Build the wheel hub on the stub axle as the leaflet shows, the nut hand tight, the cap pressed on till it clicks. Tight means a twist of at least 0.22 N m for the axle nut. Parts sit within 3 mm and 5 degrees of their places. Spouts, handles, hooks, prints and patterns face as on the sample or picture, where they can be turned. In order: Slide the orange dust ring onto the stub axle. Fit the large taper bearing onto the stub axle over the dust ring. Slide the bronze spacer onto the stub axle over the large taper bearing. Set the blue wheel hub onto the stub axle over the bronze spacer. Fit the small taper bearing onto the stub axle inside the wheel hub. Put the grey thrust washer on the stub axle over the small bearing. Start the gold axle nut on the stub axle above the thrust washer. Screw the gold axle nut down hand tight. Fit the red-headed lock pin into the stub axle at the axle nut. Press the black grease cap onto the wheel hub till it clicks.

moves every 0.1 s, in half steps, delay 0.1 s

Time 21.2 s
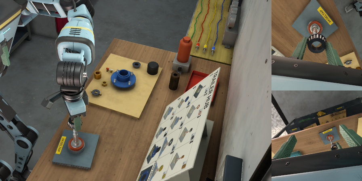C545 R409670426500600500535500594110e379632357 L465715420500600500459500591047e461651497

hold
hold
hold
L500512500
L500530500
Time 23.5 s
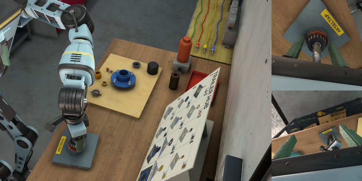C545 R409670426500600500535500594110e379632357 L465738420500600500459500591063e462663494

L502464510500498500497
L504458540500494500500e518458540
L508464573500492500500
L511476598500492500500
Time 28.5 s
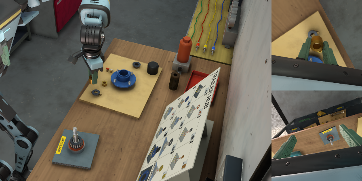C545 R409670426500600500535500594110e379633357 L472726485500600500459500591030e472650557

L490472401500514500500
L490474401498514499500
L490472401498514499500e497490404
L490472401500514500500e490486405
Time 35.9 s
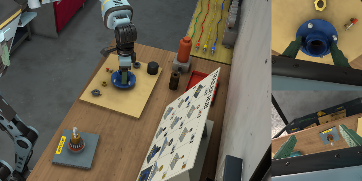C545 R409670426500600500535500594110e379632357 L504736507500600500493500600056e469663573

hold
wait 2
L499480497
L496460491e497476496
L486440461
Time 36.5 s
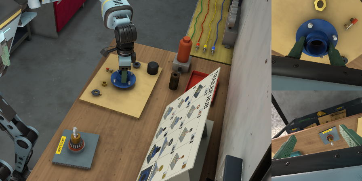C545 R409670426500600500535500594110e379632357 L504735507500600500493500600056e469661573

L472430432
L460444410
L460454401e518472429
L457464398e515474420
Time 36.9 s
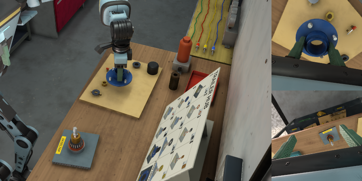C545 R409669426500600500535500594110e379632357 L497723492500600500493500600056e472655561

L457464400500498500500e512480419
L457460398e507478416
L455466399e501478413
L455466399e497480409
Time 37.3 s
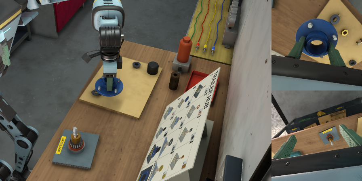C545 R409669426500600500535500594110e379632357 L488717470500600501492499600056e474651543

L457466400e491484411
L457466400498500499500e485482410
L457464400e480486407
L457462400e474488406
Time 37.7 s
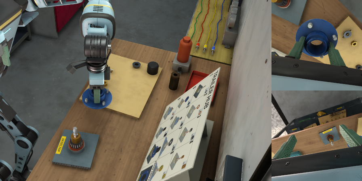C545 R409669426500600500535500594110e379632357 L478710449500600500492500600056e470647522

L456470401e468494403
L457470402e461494404
L460478410e458498414
L470494435500498500500e467506436
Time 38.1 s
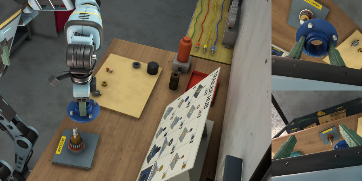C545 R409670426500600500535500594110e379632357 L468705425500600501492499600056e463647502

L482500460e478504460
L492506485e491506482
Le497498496
hold
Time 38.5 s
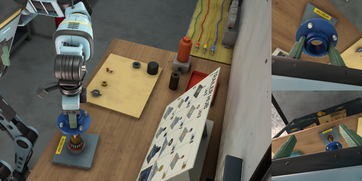C545 R409670426500600500535500594110e379632357 L465706420500600500491500600056e460648497

L500492500
hold
L500498500
L499512502
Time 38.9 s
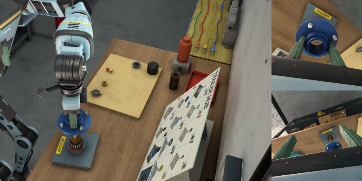C545 R409670426500600500535500594110e379632357 L465706419500600500491500600056e460648497

L499532502
L499556502
L500572500e507532499
L500568500e504530496
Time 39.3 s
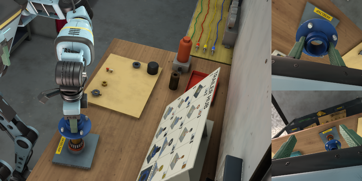C545 R409670426500600500535500594110e379632357 L465716420500600500491500600056e461654496

L497552501e504528496
L497534501e504522497
L497518501e502512496
L500510500e500504500
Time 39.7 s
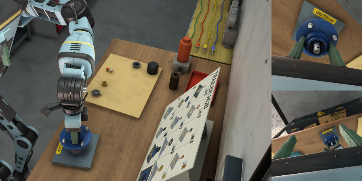C545 R409670426500600500535500594110e379632357 L465728420500600500491500600056e462660496

L499512502e501506498
L499508502e500502500
L498504499500500500517
hold
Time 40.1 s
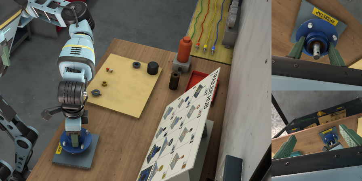C545 R409669426500600500535500594110e379632357 L465730419500600500491500600064e462660495

hold
hold
L502502501
hold
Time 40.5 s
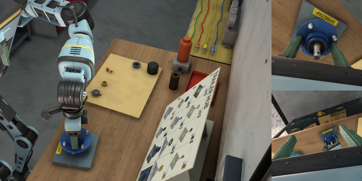C545 R409670426500600500535500594110e379632357 L465730420500600500491500600073e462661495

hold
hold
L500482500
L499462502
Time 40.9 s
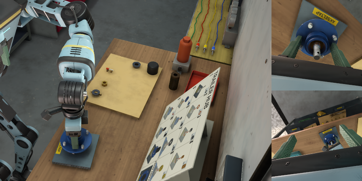C545 R409670426500600500535500594110e379632357 L465729420500600500491500600073e462660495

L503436508
L509422522500500500497
L522432549e519454552
L536460576e531466576
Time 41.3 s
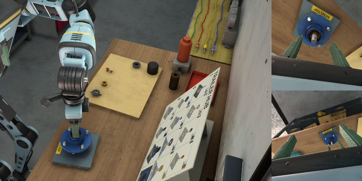C545 R409670426500600500535500594110e379632357 L467715425500600500491500600070e464652502

L541488592e535482590
L543508596500500500497e534494593
L543516596e529502593
L542518595e524506590
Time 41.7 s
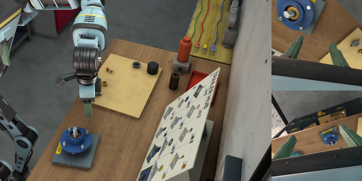C545 R409670426500600500535500594110e379632357 L478715448500600499491501600067e471650522

L541518597e518506590
L543516598502500501496e511506589
L543518596e506506586
L543518596e501510586
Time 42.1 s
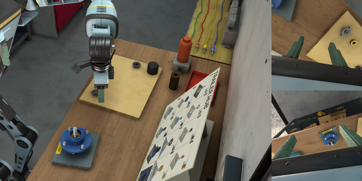C545 R409670426500600500535500594110e379632357 L486719466500600500491500600063e474651541

L543516596e498510584
L543518598500500500497e493512581
L542516595e489510580
L541518597
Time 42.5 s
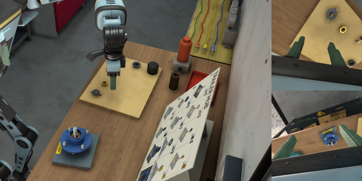C545 R409670426500600500535500594110e379632357 L496723487500600499491501600060e472654559

L543516596
L543518596502500501496
L543518598e479514559
L543518598e476510557
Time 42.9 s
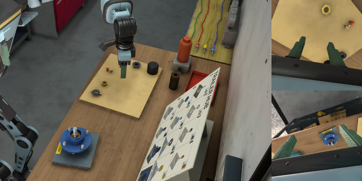C545 R409669426500600500535500594110e379632357 L506727510500600500491500600056e468658574

L543516596
L540520594
L540522590
L535524581501500498496
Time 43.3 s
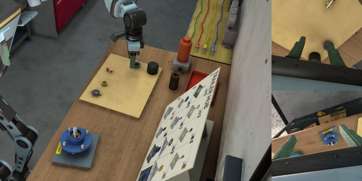C545 R409670426500600500535500594110e379632357 L515731530500600500491500600055e464662584

L525526557
L514524534
L507514513
hold
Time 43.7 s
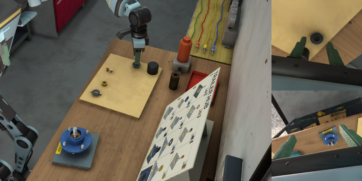C545 R409670426500600500535500594110e379632357 L518735536500600500491500600052e462665587

hold
L500500500
L500502500
L502514501e505500494
L503528499e506502492
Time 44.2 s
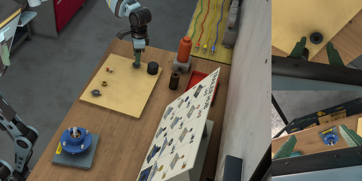C545 R409670426500600500535500594110e379632357 L518736536500600500491500600052e462664587

L503532499
L501528498
L500520500
L500510500
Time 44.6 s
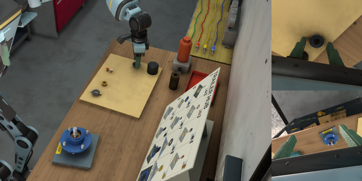C545 R409669426500600500535500594110e379632357 L519742536500600500491500600052e463666586

hold
L500500500
L500500500500500500477
hold
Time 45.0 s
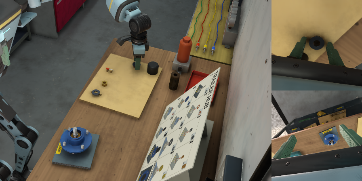C545 R409670426500600500535500594110e379632357 L519743536500600500491500600047e463666586

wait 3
L500500500500500500492
hold
hold
L499482497
L496464491
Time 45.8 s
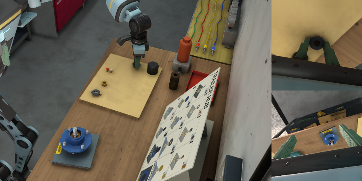C545 R409670426500600500535500594110e379632357 L519743536500600500491500600036e463666586

L486452466
L472452439
L465458415e516474468
L458470405e523476455
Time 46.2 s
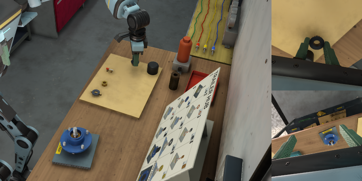C545 R409669426500600500535500594110e379632357 L513732524501600500491500600036e465662582

L456476401e523476451
L456480401499500502500
L457478400
L456480401
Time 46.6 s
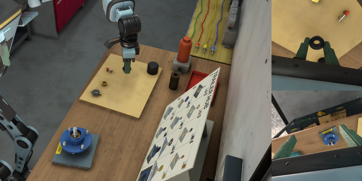C545 R409670426500600500535500594110e379632357 L504727503500600500491500600036e470658571

L456478401e519478431
L456478401
L456476401
L456478401
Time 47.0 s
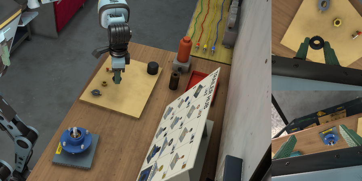C545 R409670426500600500535500594110e379632357 L494722482500600500491500600036e473654555

L457480402e507484419
L457480402e500482415
L457478402e496484411
L456478401e491488411
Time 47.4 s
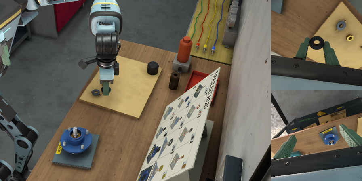C545 R409670426500600500535500594110e379632357 L484718461500600501491499600036e473651536

L456478401e487492411
L456478401e481494410
L456480401e474496409
L456480401e469500406
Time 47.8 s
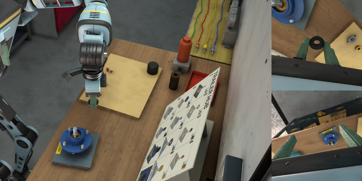C545 R409670426500600500535500594110e379632357 L476714442500600501491499600036e469649516

L457484407e465502410
L462490416e463504418
L472502436
L483510462
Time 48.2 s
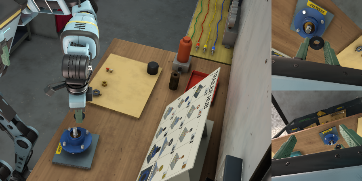C545 R409669426500600500535500594110e379632357 L466711423500600501491499600036e461650498

L495508484
hold
L500500500
hold
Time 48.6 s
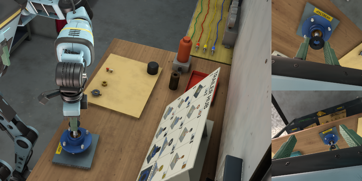C545 R409670426500600500535500594110e379632357 L465712420500600500491500600036e460652496

L500502500
L500514500
L500528500
L500538500
L500538500
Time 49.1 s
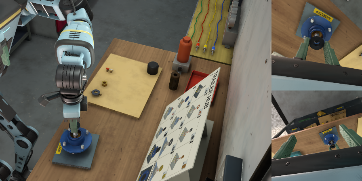C545 R409670426500600500535500594110e379632357 L465717420500600500491500600036e461654496

L500532500
L500522500
L500516500
L500514500
